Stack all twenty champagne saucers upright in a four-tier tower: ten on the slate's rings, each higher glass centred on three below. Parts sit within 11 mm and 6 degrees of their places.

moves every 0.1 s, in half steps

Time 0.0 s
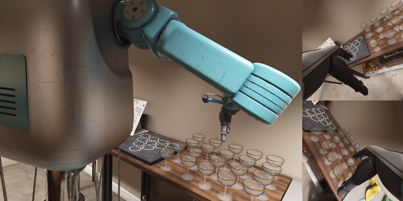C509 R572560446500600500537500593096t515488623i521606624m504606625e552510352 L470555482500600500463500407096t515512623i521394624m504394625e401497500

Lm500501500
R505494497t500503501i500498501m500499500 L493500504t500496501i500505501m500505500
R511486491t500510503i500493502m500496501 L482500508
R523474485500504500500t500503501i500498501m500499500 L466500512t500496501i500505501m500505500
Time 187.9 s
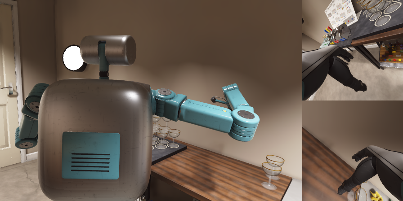C509 R612575520500600500571500570096t515490624i521601626m504603626e583548433 L422615530500600500504500400088t515505624i521402625m504402625e354589493

R571558439499526498500e479516463
R570558437499524498500e482516471
R570560437500522500500
R571558439500522500500
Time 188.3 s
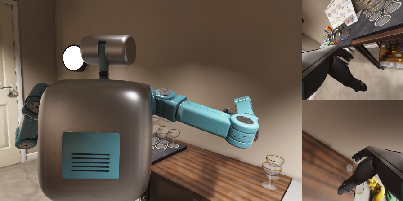C509 R626586508500600500581500558096t515490624i521601626m504603626e579551427 L422615530500600500504500400088t515505624i521402625m504402625e354589493

R571558439499520498500
R570556440499518498500
R564552443500514500500e494516497
R555546451500512500500e497518504
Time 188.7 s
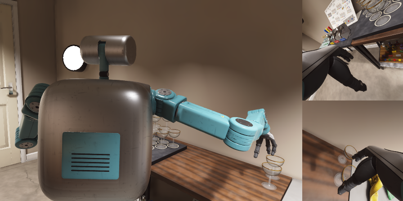C509 R641599496499600500589501546096t515490624i521601626m504603626e577553425 L422615530500600500504500400088t515505624i521402625m504402625e354589493

R542534465
R527522478
R513510490501502497500
hold
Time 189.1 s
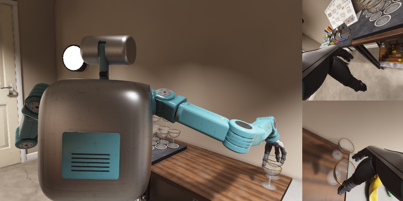C509 R649605489500600500591500542096t515490624i521601626m504603626e577555426 L422615530500600500504500400088t515505624i521402625m504402625e354589493

hold
hold
R498510501t500503501
R497522502498498501500t500508502i500499500m500498500
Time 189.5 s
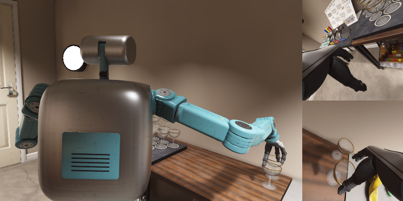C509 R649606489500600500591500542096t515491624i521601626m504603626e577555425 L422615530500600500504500400088t515505624i521402625m504402625e354589493

R497528502t500504501i500498500m500496500
R497526502t500504500i500496500m500493500
R498520501t500508499i500495499m500489500
R500512500t500508499i500508498m500490500
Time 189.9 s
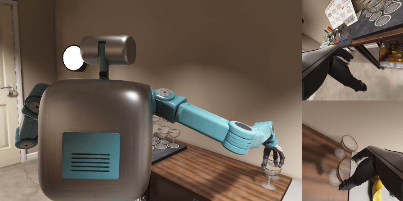C509 R648611489500600499590500543082t515498625i521594627m504595626e577556426 L422615530500600500504500400088t515505624i521402625m504402625e354589493

Rt500502501i500505499m500501500
R500502500t500511502i500497501m500499500
Rt501523502i499485503m500495500
Rt501523501i499486503m500493500
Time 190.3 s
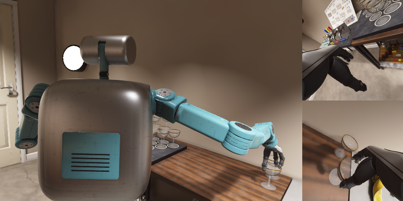C509 R648612489500600500590500543079t515502626i521597627m504595626e577556426 L422615530500600500504500400088t515505624i521402625m504402625e354589493

Rt501522499i499486501m500490499
hold
Rt500522499
R495494503t500524500
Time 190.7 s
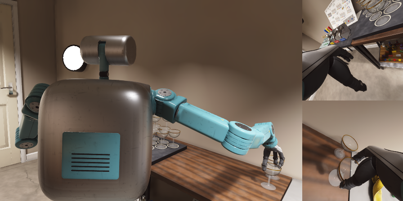C509 R648612489500600500590500543077t515501625i521595627m504592625e577556426 L422615530500600500504500400088t515505624i521402625m504402625e354589493

R489484509i500488502m501493500
R477472520
R462462535500496500500
R446454547500494500500e499498498
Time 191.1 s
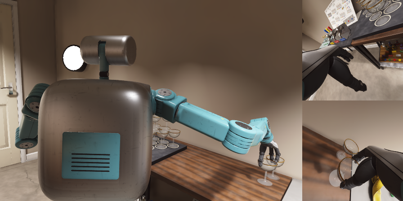C509 R645608492500600500590500543077t514502625i521594627m504593626e577555425 L422615530500600500504500400088t515505624i521402625m504402625e354589493

R436450557500492500500
R430450563500490500500
R426454564500486500500
R423454564501486502500
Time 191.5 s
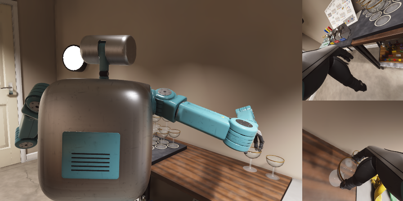C509 R631597504500600500587500549077t514502625i521595627m504593626e578553427 L422615530500600500504500400088t515505624i521402625m504402625e354589493

R423456564501486502500e516490525
R424456565500484500500t502524500i499489501m500492499e520492535
R424456565500484500500e522488538
R423456566501484502500e524482546
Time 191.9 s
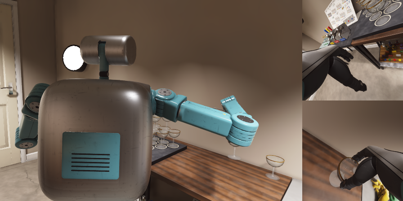C509 R612587520501600500581499559077t515502625i521595627m504593626e582551433 L422615530500600500504500400088t515505624i521402625m504402625e354589493

R424456565499484503500e525480553
R424456565498482501500e524478560
R424456565500482500500e522478563
R423456564500482500500
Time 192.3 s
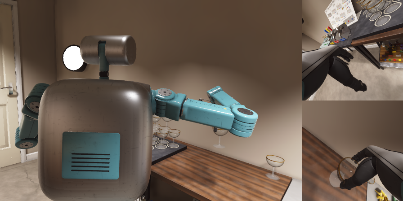C509 R596578534500600500572500569077t515502625i521595627m504592626e587546445 L422615530500600500504500400088t515505624i521402625m504402625e354589493

R423456564500482500500
R423456566501480502500
R424456565501482502500
R424456565500482500500
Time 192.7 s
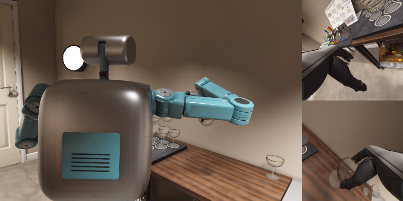C509 R579568547500600500562500578077t515502625i521595627m504592626e590538462 L422615530500600500504500400088t515505624i521402625m504402625e354589493

R423456564500482500500
R423456564501482502500
R424456565501482502500
R424458565500482500500
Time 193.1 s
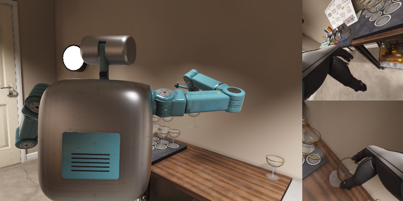C509 R563559561500600500551501586077t515502625i521595627m504592626e588530479 L422615530500600500504500400088t515505624i521402625m504402625e354589493

R423458566502484499500e471452578
R423460566502486499500
R423462566502486499500
R420470566501486502500
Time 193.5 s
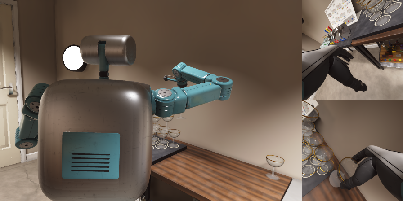C509 R546551575500600500542500591077t515502625i521595627m504592626e580520497 L422615530500600500504500400088t515505624i521402625m504402625e354589493

R419474568501486502500
R419484568500488500500
R421492567502490499500e440474564
R431502557502492499500
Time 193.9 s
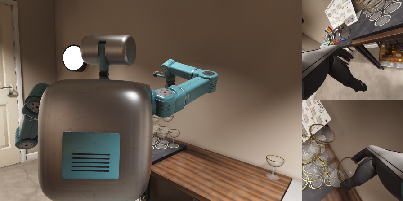C509 R529547590500600499533501594077t515502625i521595627m504592626e567514512 L422615530500600500504500400088t515505624i521402625m504402625e354589493

R446508547503494501500
R463514532
R477512520
R489506509
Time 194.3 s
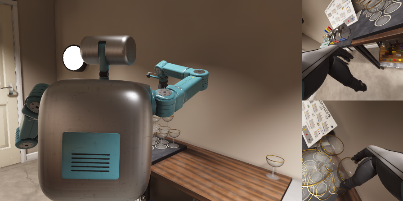C509 R520550597500600500531500595077t515502625i521595627m504592626e560514519 L422615530500600500504500400088t515505624i521402625m504402625e354589493

hold
hold
R500500500500498500500
Rt503524500m500493500
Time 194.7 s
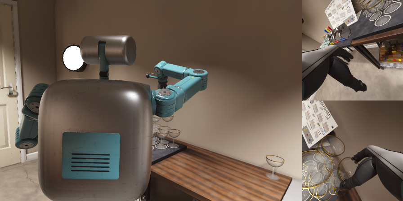C509 R519550598500600500530500595077t515502625i521595627m504592626e560514519 L422615530500600500504500400088t515505624i521402625m504402625e354589493

hold
hold
R497504506504500503500
R492510511508500507500
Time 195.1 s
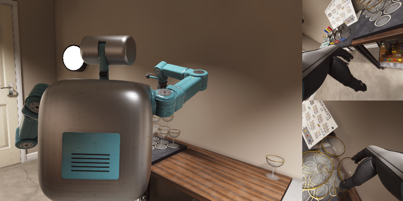C509 R518551599498600502530498595077t516502625i521595627m504592626e560514519 L422615530500600500504500400088t515505624i521402625m504402625e354589493

R492514509
R494512506505500504500t500519500i500492501m500495499
R497508504t500506501i500498501m500498500
Rt500499500i500501500m500501500
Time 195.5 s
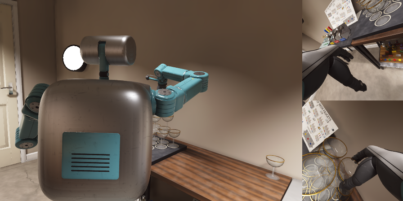C509 R517553600496600505530496595079t516500625i521595627m504592626e561516519 L422615530500600500504500400088t515505624i521402625m504402625e354589493

R500502500t500499500i500502499m500502500
Rt500499500m500502500
Rt500499501m500503500
Rt500498500m500504500
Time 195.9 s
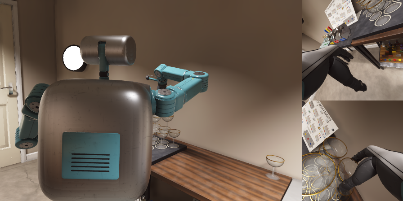C509 R517553600496600505530496595084t516496625i521594627m503596626e561516519 L422615530500600500504500400088t515505624i521402625m504402625e354589493

Rt500499500i500503499
hold
Rt501499500i500505499m500503500
Rt500495499i500510498m500507500
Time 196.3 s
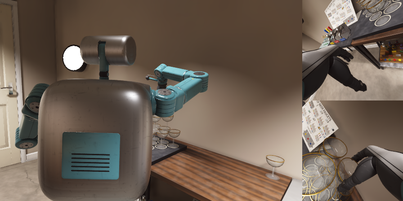C509 R517553600496600505530497595087t516495625i521595627m503598626e561516519 L422615530500600500504500400088t515505624i521402625m504402625e354589493

Rt499494498i500512496
Ri500507498
hold
Rm501501499
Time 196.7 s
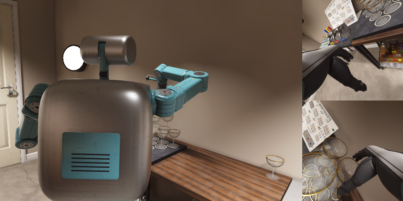C509 R517553600496600505530497595096t516489623i521604625m503604626e561516519 L422615530500600500504500400088t515505624i521402625m504402625e354589493

hold
hold
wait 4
R510496494t500502501i500498501m500498501
R522494486
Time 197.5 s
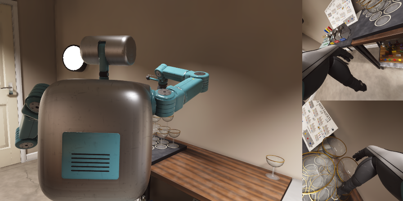C509 R519553599496600505530496595096t515489623i521604625m504604625e561516519 L422615530500600500504500400088t515505624i521402625m504402625e354589493

R543500474500502500500m500499500
R562510463500506500500
R579520453497508499500e555514444
R588526448497510499500e556516436
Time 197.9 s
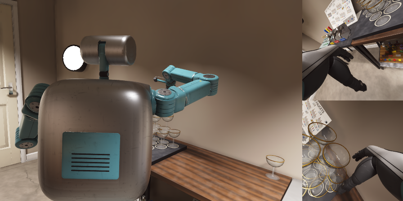C509 R533555591496600505534497594096t515491624i521603625m504604625e571518510 L422615530500600500504500400088t515505624i521402625m504402625e354589493

R591530446497512499500
R593534445497514499500
R593534445497516499500
R592534444498516497500
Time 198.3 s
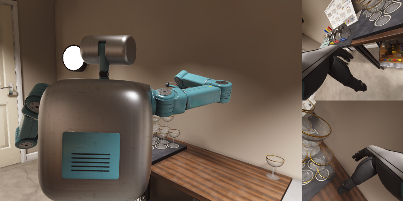C509 R553562579497600504544498590096t515491624i521603625m504604625e582525495 L422615530500600500504500400088t515505624i521402625m504402625e354589493

R590534445496516497500
R590534445497516499500
R591534446497518499500
R591534446497518499500
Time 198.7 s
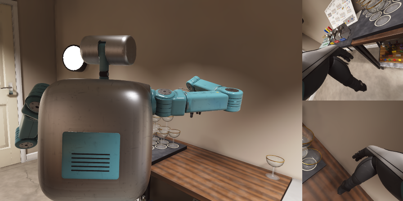C509 R570569569498600503553498585096t515491624i521603625m504604625e588531480 L422615530500600500504500400088t515505624i521402625m504402625e354589493

R591534446497518499500
R591536446497518499500
R591534446497520499500
R592534444498520497500e499522445
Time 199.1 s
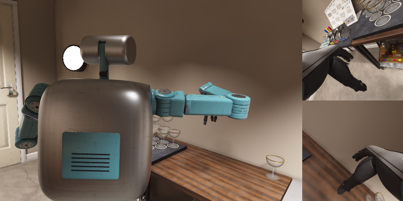C509 R592577556499600501566500575096t515491624i521603625m504604625e590536466 L422615530500600500504500400088t515505624i521402625m504402625e354589493

R590534445499518498500e497522449
R591536446497518499500e497520454
R591534446497520499500e495516459
R592536444499520498500
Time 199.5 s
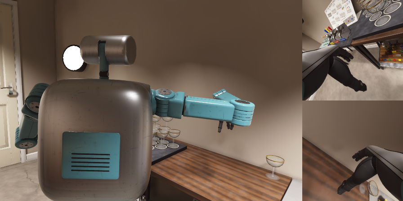C509 R612585544500600500576500565096t515491624i521603625m504604625e589540456 L422615530500600500504500400088t515505624i521402625m504402625e354589493

R591534446500518500500
R592534444500516500500
R590534445500516500500
R590534445501516497500e496512484
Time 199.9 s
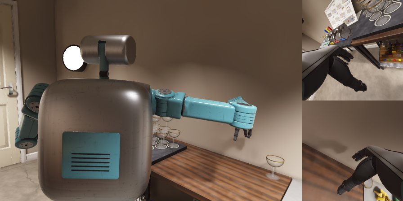C509 R632592532499600500583501555096t515491624i521603625m504604625e588542450 L422615530500600500504500400088t515505624i521402625m504402625e354589493

R591534446501516497500
R593534445500514500500
R591534446500514500500
R590534447499512498500
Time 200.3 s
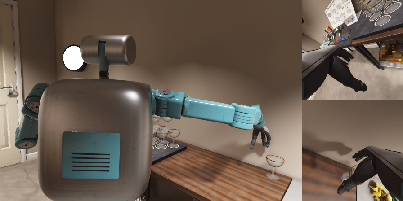C509 R649599522499600500588501547096t515491624i521603625m504604625e588543450 L422615530500600500504500400088t515505624i521402625m504402625e354589493

R582532449499510498500
R572528457501508497500
R554520470
R535512480
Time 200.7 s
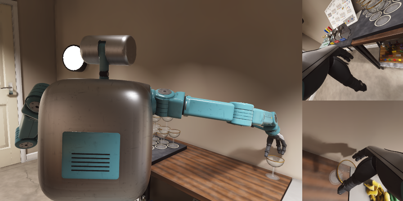C509 R665605513500600500591500542096t515491624i521603625m504604625e589542456 L422615530500600500504500400088t515505624i521402625m504402625e354589493

R517506490
hold
hold
hold
R497510504500502500500t500501500i500498500m500498500
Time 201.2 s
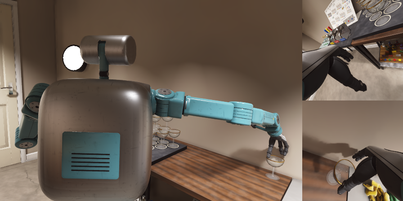C509 R667605512500600500591500542096t515491624i521603625m504604625e589542457 L422615530500600500504500400088t515505624i521402625m504402625e354589493

R496520505t500504500i500496500m500497500
R497526504t500504501i500498501m500499500
R500528500t500511502i500493501m500496500e502508512
R500520500t500505500i500494500m500495500
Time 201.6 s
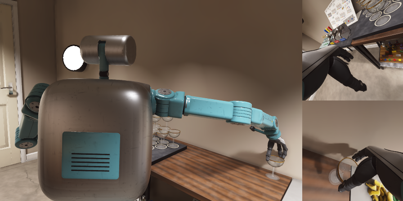C509 R666610512500600500591500542089t516496625i521600626m504601625e589542459 L422615530500600500504500400088t515505624i521402625m504402625e354589493

R499510503t499508499i500492499m500490500
Rt500499500i500505499m500499500
R500502500t500510502i500501501m500498500
Rt501521502i500491503m500496501
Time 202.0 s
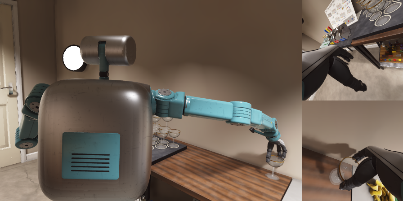C509 R666612513500600500591500542082t515500625i521599626m504596625e589543460 L422615530500600500504500400088t515505624i521402625m504402625e354589493

Rt501524500i500485502m500493500
Rt501523499i500486502m500492500
hold
R499500498
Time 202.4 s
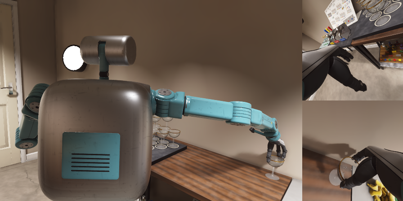C509 R666612513501600500591499542078t515503625i521596627m504594626e589543460 L422615530500600500504500400088t515505624i521402625m504402625e354589493

R494494501
R487482505499498503500
R474468515
R460458523500496500500
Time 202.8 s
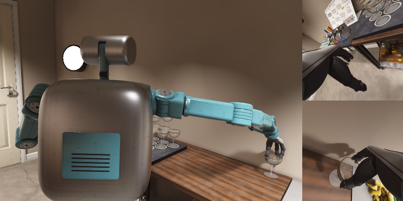C509 R664609514500600500591500542078t515502625i522595627m504593626e589543456 L422615530500600500504500400088t515505624i521402625m504402625e354589493

R443446534500492500500
R432440538500490500500
R423438543500488500500t502525500i499489502e494506473
R420440545500486500500
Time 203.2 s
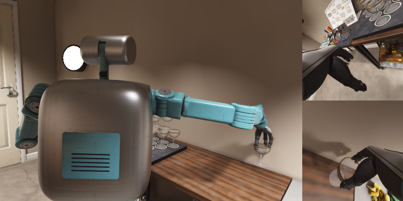C509 R650596522500600500587500548077t515502625i521595627m504593626e588543449 L422615530500600500504500400088t515505624i521402625m504402625e354589493

R418440546501484502500
R418444546498484501500
R417444549499482503500
R416444547499482503500
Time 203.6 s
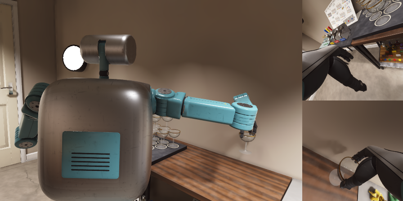C509 R632584531501600500581500558077t515503625i521596627m504594626e588542448 L422615530500600500504500400088t515505624i521402625m504402625e354588493

R416444547501482502500
R416442547500480500500e506494527
R417442549498480501500e505496534
R417444549499480503500
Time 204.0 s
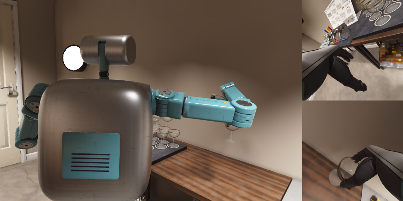C509 R617573540501600500573499568077t515503625i521596627m504594626e589540453 L422615530500600500504500400088t515505624i521402625m504402625e354589493

R418444546501480502500
R418444546500478500500
R418442546500478500500
R419442548500478500500
